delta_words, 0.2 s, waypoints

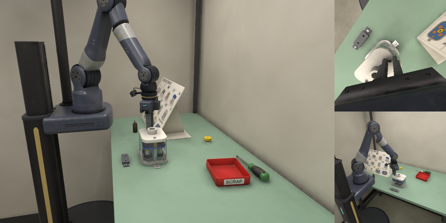R -76 334 973, 0 100 0, 25 0 97, 17. Base. Camera 1276, 0 27 96, 100 0 0

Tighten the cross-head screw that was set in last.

R right 0 ccw 7 B500500500
